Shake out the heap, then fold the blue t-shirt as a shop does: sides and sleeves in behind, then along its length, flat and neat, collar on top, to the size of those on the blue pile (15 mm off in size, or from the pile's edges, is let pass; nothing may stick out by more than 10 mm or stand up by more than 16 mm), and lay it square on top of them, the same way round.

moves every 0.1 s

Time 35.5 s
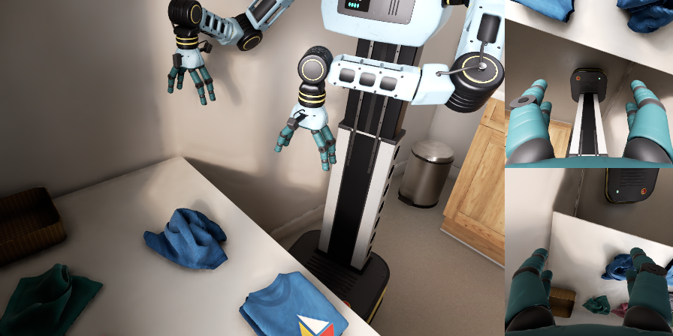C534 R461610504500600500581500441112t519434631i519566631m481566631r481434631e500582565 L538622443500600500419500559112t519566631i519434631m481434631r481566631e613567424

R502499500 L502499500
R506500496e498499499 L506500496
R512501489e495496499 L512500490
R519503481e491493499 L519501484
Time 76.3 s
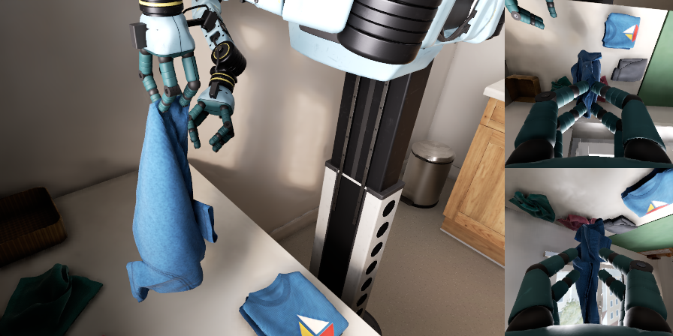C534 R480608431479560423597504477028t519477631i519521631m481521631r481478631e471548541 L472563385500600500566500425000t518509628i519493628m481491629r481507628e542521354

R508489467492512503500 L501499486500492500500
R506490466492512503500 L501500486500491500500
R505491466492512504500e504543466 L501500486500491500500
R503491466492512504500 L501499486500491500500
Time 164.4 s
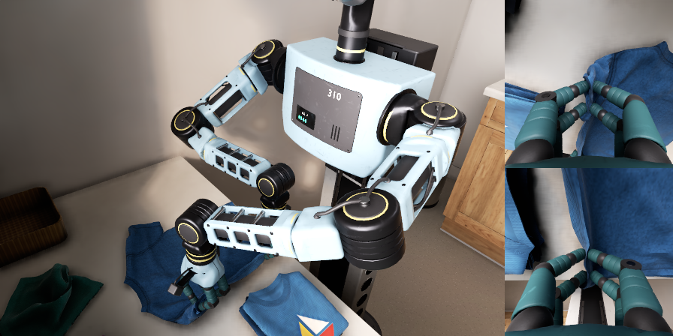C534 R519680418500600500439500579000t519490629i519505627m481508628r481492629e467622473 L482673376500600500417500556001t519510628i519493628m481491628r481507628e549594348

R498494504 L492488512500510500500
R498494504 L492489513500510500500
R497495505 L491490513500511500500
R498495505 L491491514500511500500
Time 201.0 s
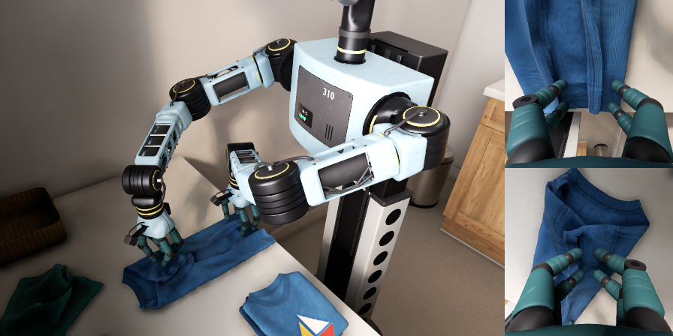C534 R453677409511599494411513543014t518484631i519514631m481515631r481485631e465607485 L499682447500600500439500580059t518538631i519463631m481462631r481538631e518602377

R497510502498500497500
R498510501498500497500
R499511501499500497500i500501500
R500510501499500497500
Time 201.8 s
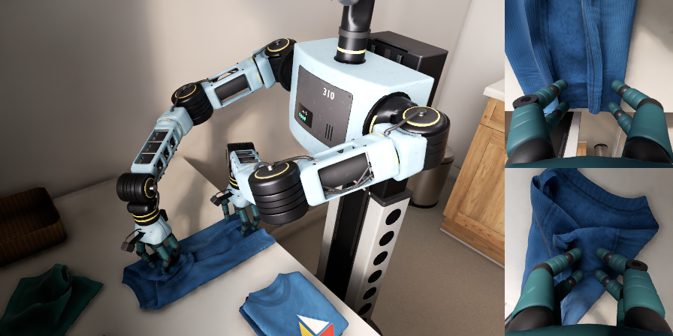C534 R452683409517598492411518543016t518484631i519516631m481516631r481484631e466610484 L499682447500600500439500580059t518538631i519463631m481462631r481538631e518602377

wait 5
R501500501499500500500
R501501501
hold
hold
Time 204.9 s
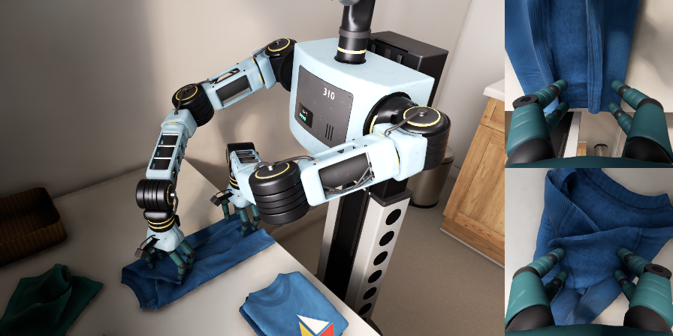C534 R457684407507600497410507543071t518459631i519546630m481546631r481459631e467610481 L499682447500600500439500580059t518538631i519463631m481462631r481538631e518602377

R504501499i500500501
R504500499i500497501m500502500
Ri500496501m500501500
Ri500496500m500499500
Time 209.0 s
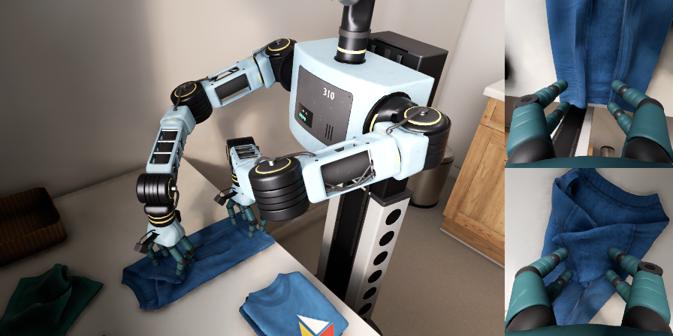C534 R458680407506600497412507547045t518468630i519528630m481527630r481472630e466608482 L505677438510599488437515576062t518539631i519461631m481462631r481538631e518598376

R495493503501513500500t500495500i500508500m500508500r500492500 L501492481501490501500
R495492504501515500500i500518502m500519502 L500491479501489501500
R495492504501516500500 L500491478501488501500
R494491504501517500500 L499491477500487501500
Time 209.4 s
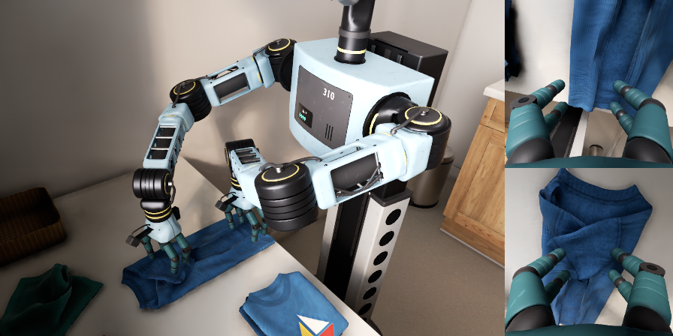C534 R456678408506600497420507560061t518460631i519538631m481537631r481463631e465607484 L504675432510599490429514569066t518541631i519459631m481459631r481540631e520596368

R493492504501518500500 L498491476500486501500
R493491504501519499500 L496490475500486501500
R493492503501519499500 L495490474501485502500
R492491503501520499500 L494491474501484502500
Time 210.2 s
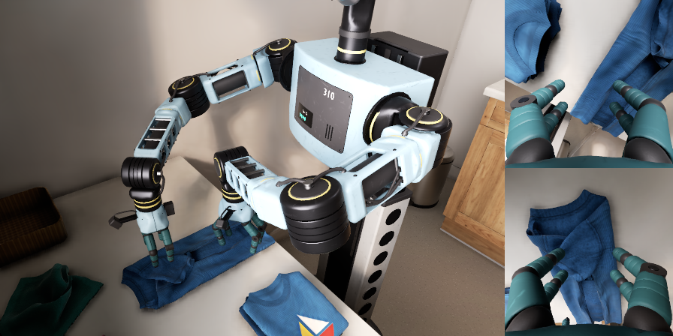C534 R450672410506600496460506591066t518459631i519541631m481541631r481460631e464605486 L500668413509600496407510537066t518541631i519459631m481459631r481540631e529592353

R491493502501523500500 L486493474501482502500
R491493501501523500500 L484494475501482502500
R491493501501524499500 L482494475500482502500
R491494500501524499500 L481495476500482502500
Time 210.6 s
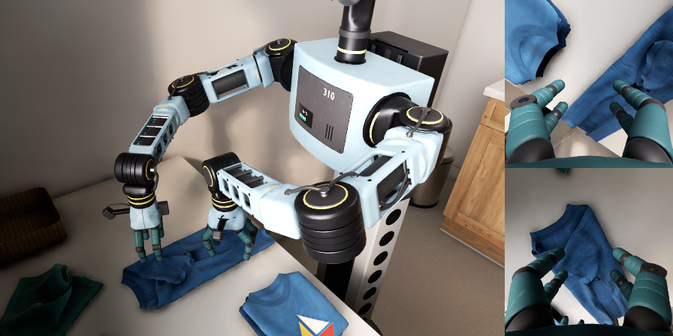C534 R446670410505600496486505599066t518459631i519541631m481541631r481460631e464605486 L494666405507600498402507516066t518541631i519459631m481459631r481540631e534591347

R491494500501524499500 L479495477500482502500
R491495499501524500500 L478496477501482502500
R491495499501524500500 L476497478501482502500
R491496498501523500500 L475498479501482503500
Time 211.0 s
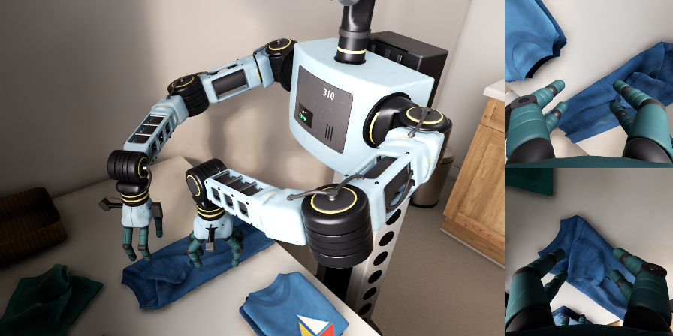C534 R443668410505600495515504599066t518459631i519541631m481541631r481460631e464604485 L486665397505600501400505495066t518541631i519459631m481459631r481540631e536591345

R491497498501523500500 L474499481500482503500
R492497498501522500500 L473499482500482502500
R492498498501522500500 L473500483500483502500
R492498497501521500500 L472500484501483502500
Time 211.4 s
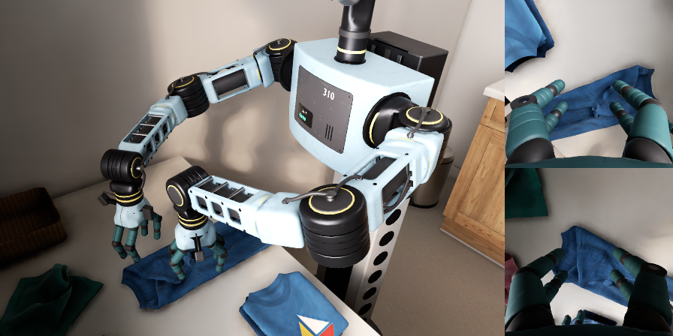C534 R440668409504600496540502592066t518459631i519541631m481541631r481460631e464604483 L476665391503600502403504475066t518541631i519459631m481459631r481540631e536591346

R492498497501521499500 L472501485501484503500
R493499496501520499500 L471501486501485502500
R494499496501519500500 L472502487500485502500
R494500496501518500500 L472502489500486502500
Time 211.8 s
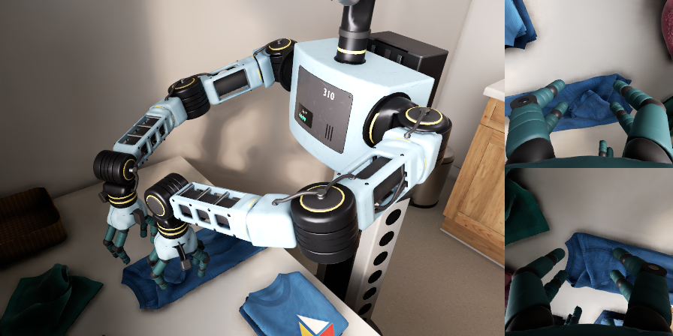C534 R437667407504600496558501581066t518459631i519541631m481541631r481460631e465603480 L468666386501600504409503460066t518541631i519459631m481459631r481540631e533593349

R494500496500517500500 L473502490500487502500
R494500497500516500500 L474502491500488502500
R495500497500514500500 L476502492500489502500
R496500497501513500500 L478503493500490502500
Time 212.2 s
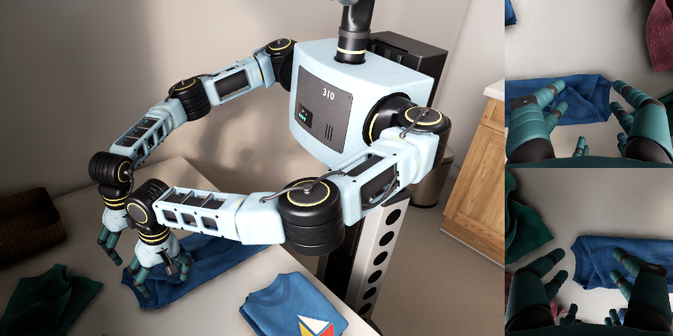C534 R435668406503600496572500569066t518459631i519541631m481541631r481460631e466603477 L458667383499600504416501447066t518541631i519459631m481459631r481540631e529594354

R497500498501511500500 L481502494500491502500
R499500498500508500500 L487501497
R500499499 L494500499500497501500
hold
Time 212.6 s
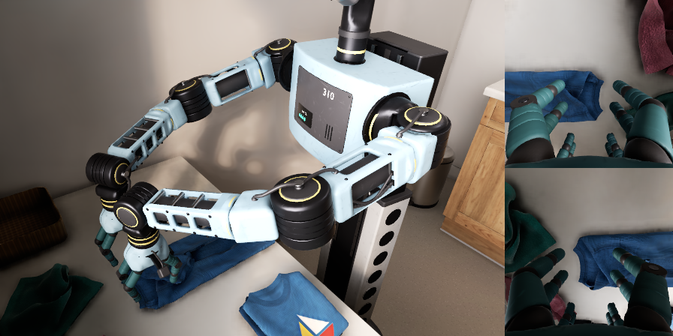C534 R434668405503600496579500561066t518459631i519541631m481541631r481460631e467603475 L453667381498600504420501440066t518541631i519459631m481459631r481540631e526595358

hold
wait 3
R501499502
hold
hold
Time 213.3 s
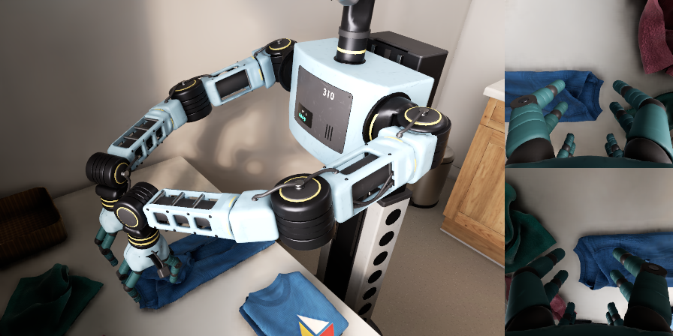C534 R434668405503600496579500561066t518459631i519541631m481541631r481460631e467603475 L453668381497600504420500440066t518541631i519459631m481459631r481540631e526595358

hold
R501503501500501500500t500505500i500495500m500495500r500505500 L501503500500498500500t500499500i500501500m500501500
R501507500501503500500 L500507501500496500500t500494500i500509500m500509500r500492500
R501512499501505500500t500505500m500495500r500505500 L500512502500494500500t500497500i500503500m500503500r500498500
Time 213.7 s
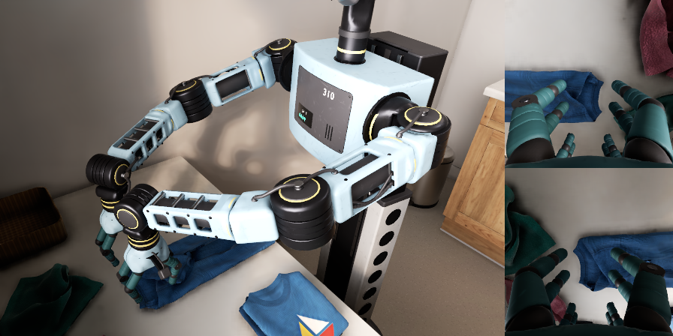C534 R433669405503600496581500559058t518463631i519537631m481537631r481463631e467603475 L453669381497600504422501438059t518538631i519463631m481463631r481537631e526595358

R501515499501506501500t500503500i500496500m500495500r500505500 L500515503500494500500t500492500i500511499m500511499r500489499
R501517498500506501500t500509499i500486498m500486498r500515498 L500517502499493500500t500501500i500498500m500498500r500501500
R501518498500507501500t500504500i500494500m500495500r500505500 L500518502499492500500i500497500
R501519498501507500500t500498500i500502500m500502500r500497500 L499519502499491500500
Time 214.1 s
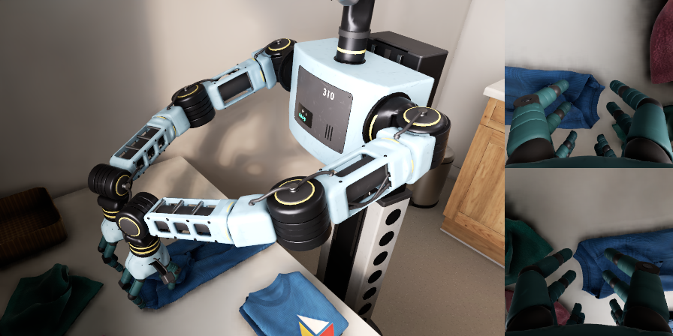C534 R433675404503600497585500553043t518469631i519529631m481529630r481472630e469605472 L452675382497600503427500431058t518537631i519463631m481464631r481536631e525598360

R501519498501507500500m500506501r500493501 L499519503500491500500
R501518498501507500500 L500519502500492500500i500499500
R501517498500507501500 L500517503500493500500
R501514498500506501500 L500515502499494500500
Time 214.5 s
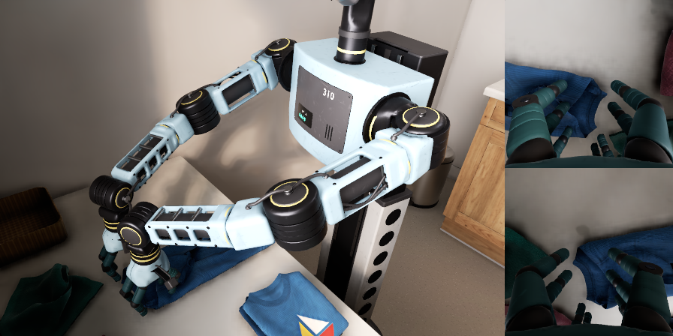C534 R433681403503600497588499547053t518465631i519534631m481534631r481466631e472607467 L452681382497600503433501425060t518538631i519462631m481462631r481537631e524602363

R501512500500505501500 L500512502499494500500
R501507500
L501503501500498500500
R502500501
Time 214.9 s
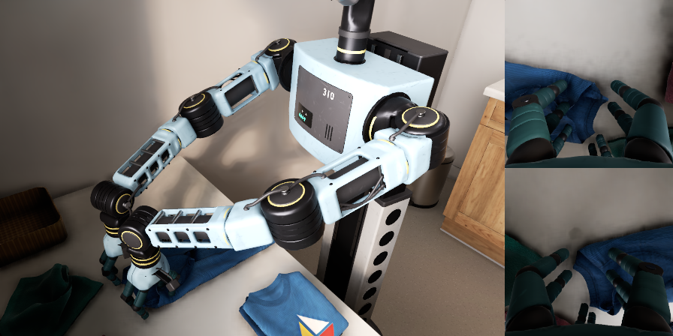C534 R433684403502600497590499543053t518465631i519535631m481534631r481466631e474608465 L451684383498600502437500422060t518538631i519462631m481462631r481537631e524603366

hold
hold
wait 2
R502500501 L501501501
R502501501 L501502501
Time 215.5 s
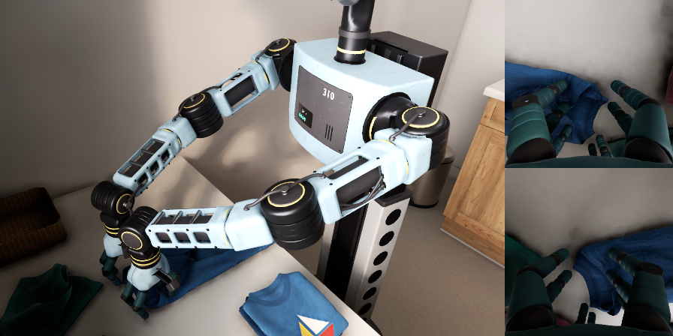C534 R433685403502600497590499543053t518465631i519535631m481534631r481466631e474608465 L451684383498600503438501422060t518538631i519462631m481462631r481537631e523604366

R502502501 L501503501
hold
R502501501500500500500 L501502500
L501502500
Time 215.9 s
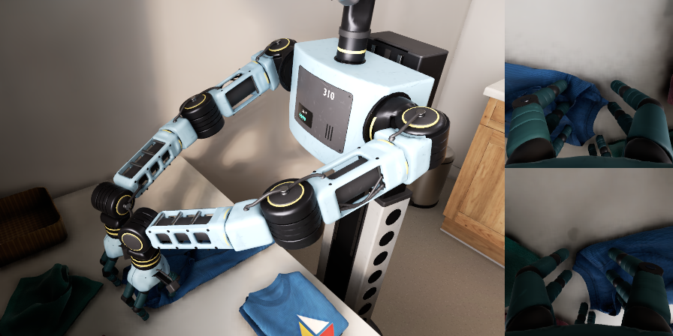C534 R433685403502600498590499543053t518465631i519534631m481534631r481466631e475608464 L451685383498600503438501422060t518538631i519462631m481462631r481537631e523604367

L501502500
Rt500502500i500496500m500496500r500504500 L501502501t500497500i500504500m500504500r500496500
R502501502t500507500i500490499m500490499r500510499 L502502501t500493500i500511499m500511499r500489499
Rt500503500i500495500m500495500r500505500 Lt500497500i500505500m500505500r500495499
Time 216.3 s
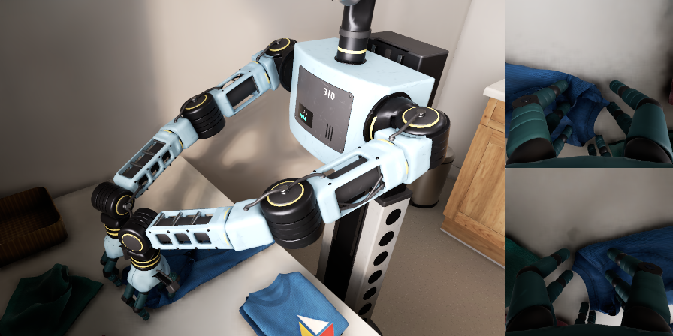C534 R433685403502600498590499543050t518466631i519533631m481533631r481467631e475608464 L451685383498600503437501422057t518536631i519463631m481463631r481536631e523604367

R502501502t500511498i500484497m500484497r500515497 L502501501t500488498i500518497m500517497r500483496
R502501502t500502500i500498500m500498500r500502500 L502502501t500498500i500503500m500503500r500497500
Rt500499501i500502501m500503501r500497501 Li500499501m500499501r500503501
R502501502t500498501i500504501m500505501r500495501 L502501501t500501501i500497502m500496502r500505502
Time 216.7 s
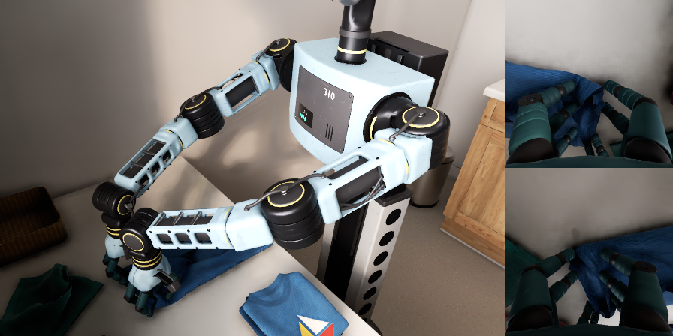C534 R434685403502600498590499543034t518474630i519524630m481523630r481477630e475609465 L452686383498600503438501422039t518529630i519473630m481473630r481525630e523604367

R503502502i500504502m500504501 Li500497502m500497501
Rt500503499i500498500m500496499r500505499 L503502502t500498500i500502501m500503500r500496500
R503501502t500509498i500489498m500486497r500514497 L503502502t500493498i500510498m500512497r500487497
Rt500516496i500478493m500476492r500525492 L503502502t500497500i500503500m500504500r500495499
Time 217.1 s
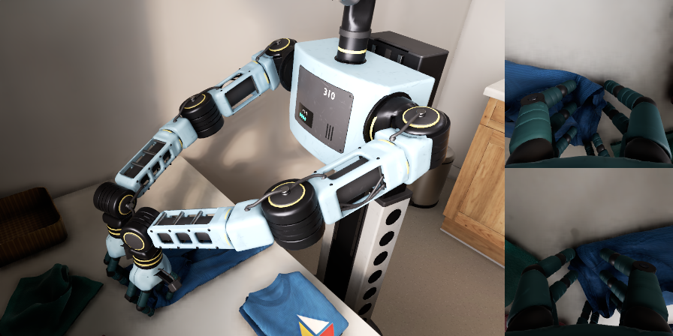C534 R434686403502600498590499543030t518475630i519522629m481522630r481478630e474609466 L452685384498600503437501422035t518527631i519476630m481475630r481525631e524604366

R502501502t500521493i500470487m500469486r500531486 Lt500490498i500514497m500514497r500486496
R502501502t500517493i500475488m500476488r500524488 L502502500t500483495i500524491m500523491r500478491
R502501502t500507498i500491497m500488496r500512496 L502502500t500480493i500528488m500527488r500473488
R503501502t500505499i500494499m500490497r500510497 L503501501t500484494i500521490m500521490r500479490
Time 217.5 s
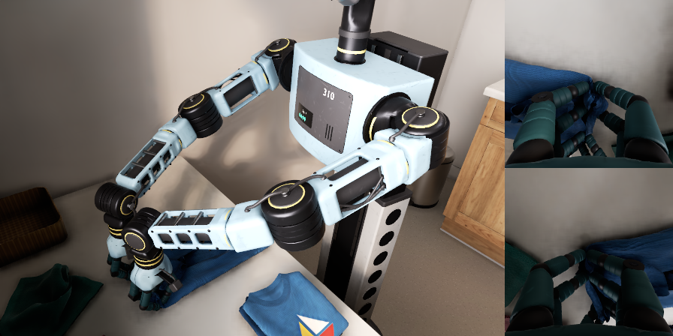C534 R434686403502600498590499543000t518488627i519504624m481507626r481492626e474609467 L452686384498600503438501422000t518511626i519495624m481492626r481508625e524604366

Rt500500502i500502503m500499501r500502501 L503500501t500494499i500508498m500511496r500489497
R503501502t500493505i500516507m500512505r500488505 L503501501t500496501i500504500m500508499r500493499
R503501502t500492504i500519507m500514505r500487505 L503501501t500498501i500502501m500505500r500496500
R503502502t500497501i500506503m500504502r500496502 L503502502t500495499i500506498m500509497r500492497
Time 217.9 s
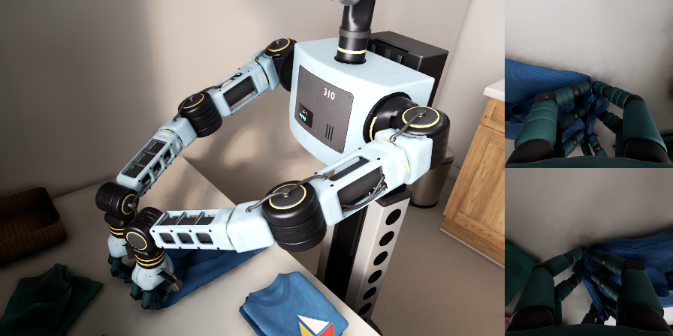C534 R435686404502600497590499543012t518483631i519511629m481513630r481485631e473609468 L453686385497600503437501422000t518511629i519495627m481492628r481509628e524604365

R503503503t500505498i500496500m500494499r500508498 Lt500496499i500504499m500506498r500493498
R503503503t500511496i500487496m500486495r500517494 L502502502t500493498i500508497m500510496r500489496
R502502503t500515494i500480491m500479490r500523489 L502502502
R502501502t500518491i500475485m500474485r500526484 L502502502t500487494i500516491m500519490r500481490
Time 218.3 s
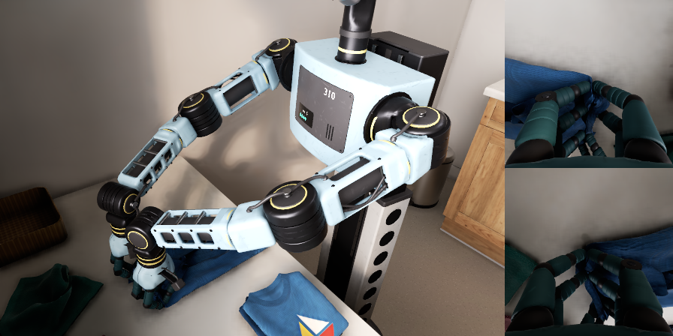C534 R436686404502600498590499543000t518489629i519505628m481507628r481492629e473610469 L453686385497600503438500422000t519511629i519495627m481492628r481508628e524604365

R502501502t500517492i500476485m500474484r500527483 L503502502t500483491i500523486m500525485r500475485
R503502502 Lt500482491m500526485r500474485
R503502503t500517491i500475484m500474483 L503502502
L503502502i500523485m500526484r500474484
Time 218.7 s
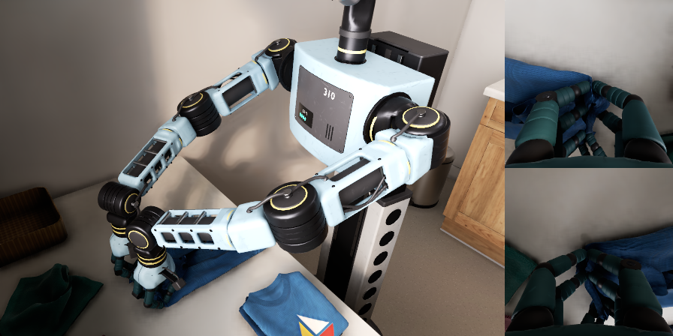C534 R436686404502600497590500543000t518490629i519505628m481507628r481492629e472610470 L454686385497600503438500422000t519511629i519495627m481492628r481508628e524604365

R503501503 L503503502
R503502502 L503502502r500473484
hold
hold
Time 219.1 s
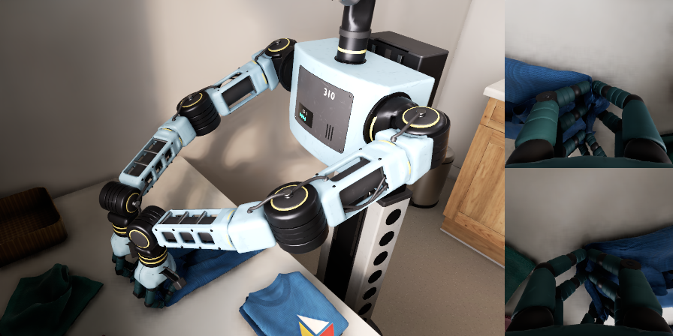C534 R436686405502600497590500543000t518490629i519505628m481507628r481492629e472610470 L454686386497600503438500422000t519511629i519495627m481492628r481508628e525604364

hold
R501499501 L502500501
R502496502 L502497501500500499500
R502491502 L502492502
R503486503 L503487502
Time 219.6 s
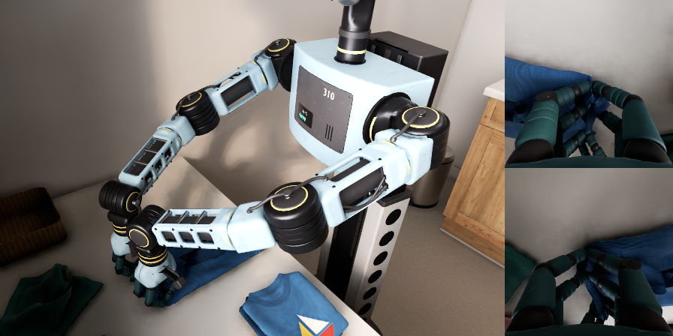C534 R436685405502600498590499543000t518490629i519505628m481507628r481492629e471610471 L454685386498600503437501422000t519511629i519495627m481492629r481508628e525604364

R505480504 L505481504500501500500
R507476506500499500500 L507477505500502500500i500524485m500527483
R510473507500498500500 L509475507500502500500
R512473508 L510475507500502500500
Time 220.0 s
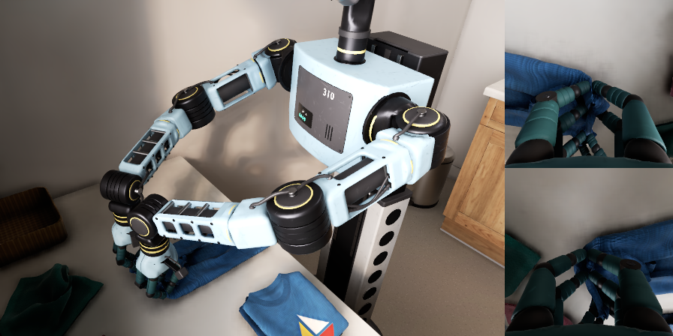C534 R438678406502600497590500543000t518490629i519505628m481507628r481492629e468608477 L456679387498600503436501423000t519511629i519495627m481492629r481508629e526600360

R513473510500497499500 L512475509500503500500
R514474511500497499500 L514476509500503500500
R516475512500497499500 L515476511500504500500r500473483
R517476514500497500500 L516477512500504499500
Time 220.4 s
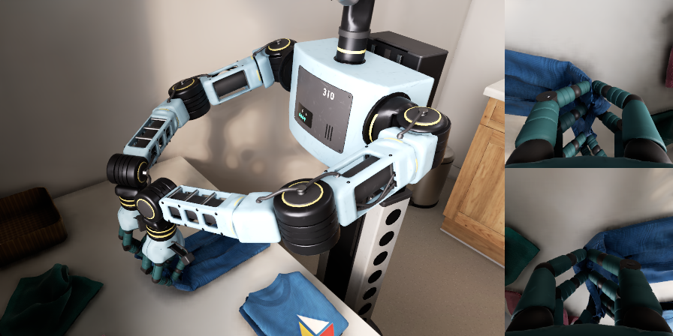C534 R442669409502600497589500546000t518490629i519505628m481507628r481492629e464605484 L460671390497600502434500425000t519511629i519495627m481492629r481508629e528596356

R519477515500496500500 L517478513500504499500
R520478516500496500500 L518480514500504499500
R521480516500496499500 L519481515500505500500
R522481517501496499500 L521482515500505500500
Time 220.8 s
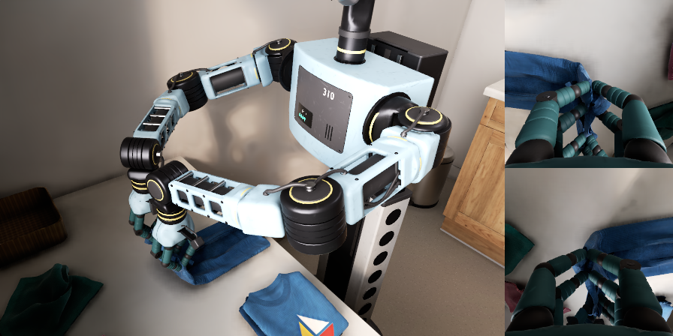C534 R449662415502600497586500550000t518490629i519505628m481507628r481492629e462603492 L465663395498600502430500428000t519511629i519495627m481492629r481508629e530592353

R523483517501496499500 L522483516500506500500
R524484518501495500500 L523484516500506500500
R526486519500495500500 L524486518500506499500
R526487520500495500500 L524488518500506499500
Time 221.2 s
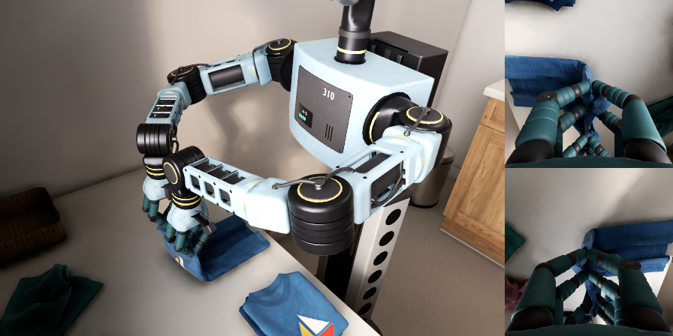C534 R455657420502600497584500554000t518490629i519505628m481507628r481492629e461602498 L472659399498600502426500433000t519511629i519495627m481492629r481508629e531589350

R527490521500495499500 L525490519500506499500
R528492521500494499500 L525492519500506500500
R528496521501494499500 L526496520500506500500
R528500521501494500500 L526499520501506500500
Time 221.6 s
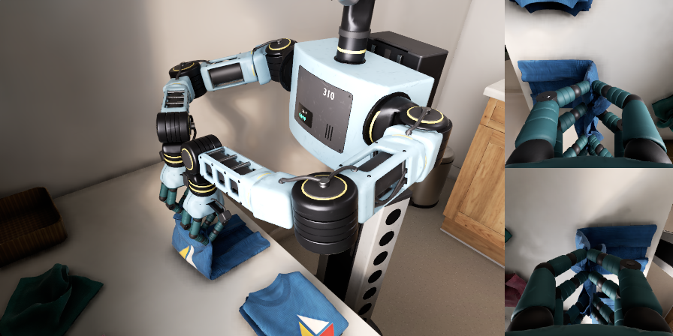C534 R465653427502600497580500560000t518490629i519505628m481507628r481492629e461601506 L481655407498600502421499439000t519511629i519495627m481492629r481508629e532588349

R526504520501495500500 L524503518501506500500
R523505517500496500500 L521505515500505500500
R516504511 L514504510500504500500
L508502505500502499500
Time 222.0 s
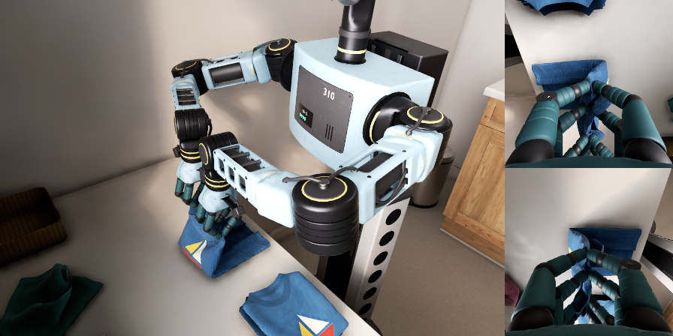C534 R473654433502600497577501564000t518490629i519505628m481507628r481492629e462602511 L488656412498600502417499444000t519511629i519495627m481492629r481508629e532589349

hold
hold
L501500500
hold
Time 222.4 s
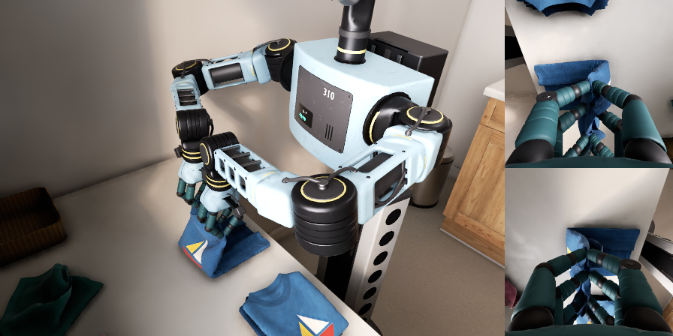C534 R473655434502600497577500564000t518490629i519505628m481507628r481492629e462602511 L488657412499600503417500444000t519511629i519495627m481492629r481508629e532589349

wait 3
R501496501500499500500 L501496501500500501500
R501491501 L502493501
R503487502500498500500 L503489502
R505486503 L505489503
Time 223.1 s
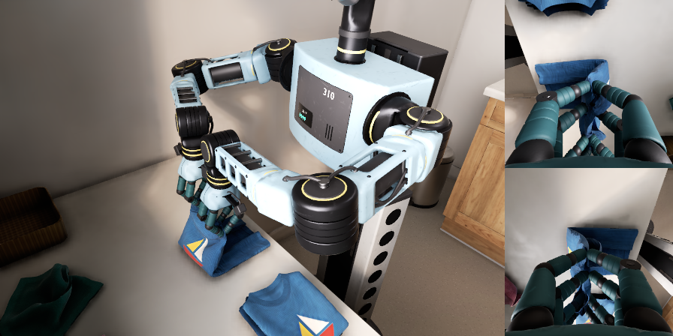C534 R473653434502600497576500565000t518490629i519505628m481507628r481492629e462602511 L488655413498600503417500444000t519511629i519495627m481492629r481508629e532588349

R507488505 L507490504500501500500
R509491506500499500500 L508493505500502500500
R509495506500498500500 L508496506
R509498506500497500500 L508498506500503500500
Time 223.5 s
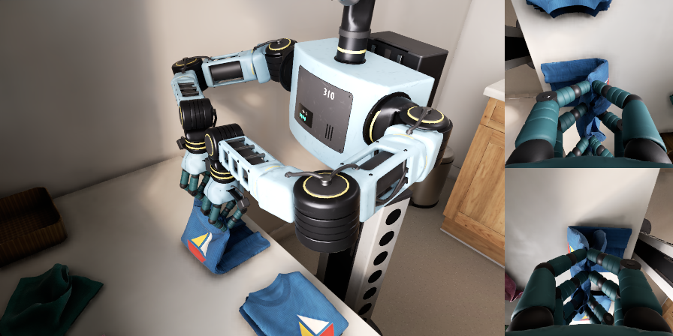C534 R476649436502600497575500566000t518490629i519505628m481507628r481492629e462600512 L491652414498600503416500445000t519511629i519495627m481492629r481508629e532587349

R506500504
L504500502
R502500501
hold
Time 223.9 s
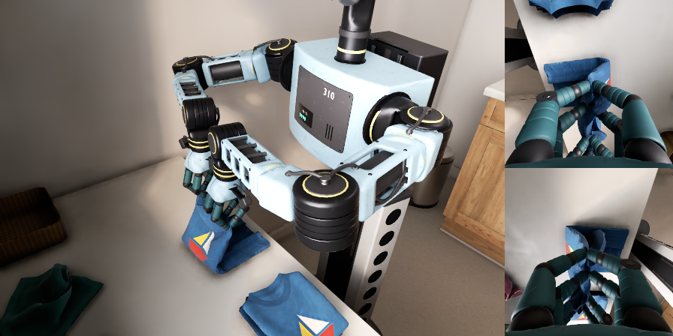C534 R477649437502600497574500568000t519490629i519505628m481507628r481492629e462600513 L492652415498600503415500447000t519511629i519495627m481492629r481508629e532587349

hold
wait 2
R497498496500501500500 L497498497500499500500
R492496492500502500500 L493497493500498500500
R486494488500503500500 L488496489500497500500
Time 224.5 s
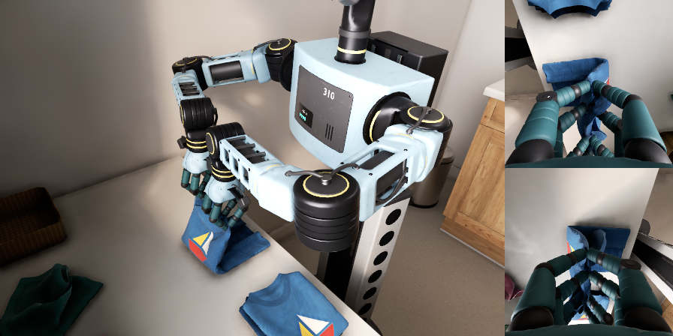C534 R475649436503600497575500566000t519490629i519505628m481507628r481492629e462600512 L490652414498600503416500446000t519511629i519495627m481492629r481508629e532587349

R483494486500503500500 L485496487500496500500
R481495484500504500500 L483496486500495501500
R480497483500504500500 L481497485500495501500e499496501
R478499482500505501500 L480499484500495501500
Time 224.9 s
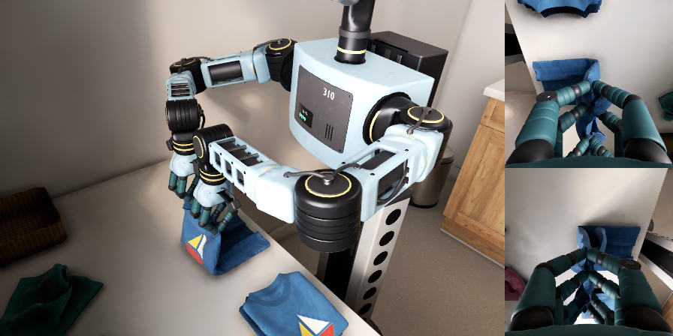C534 R469648430503600498578499563000t518490629i519505628m481507628r481492629e461600508 L484651409498600503419500441000t519511629i519495627m481492629r481508629e533586348

R477500481500505501500 L480501484500495500500
R477502481500505501500 L480503484500495500500
R478504482500505500500 L481505484500495500500
R479507483499504500500 L482507485500495500500
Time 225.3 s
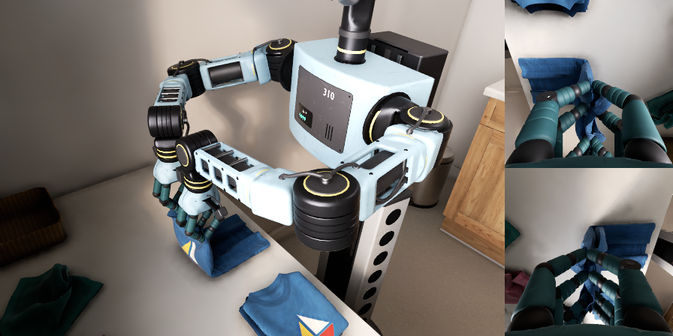C534 R460648424503600498581499558000t518490629i519505628m481507628r481492629e460599502 L477652404498600503423500437000t519511629i519495627m481492629r481508629e532586349

R480508485499504501500 L483507486500495500500
R483508486499504501500 L485507488500496501500
R486507488 L488507490500497501500
R491504493 L493505494
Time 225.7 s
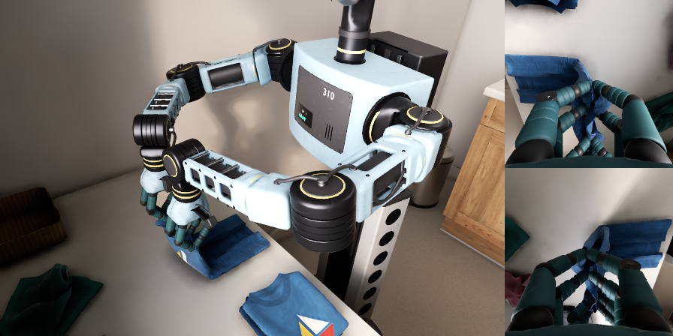C534 R455651419503600497583499555000t518490629i519505628m481507628r481492629e461600497 L472655400498600503425500433000t519511629i519495627m481492629r481508629e532588350

hold
hold
R501499500 L501499500
hold
hold
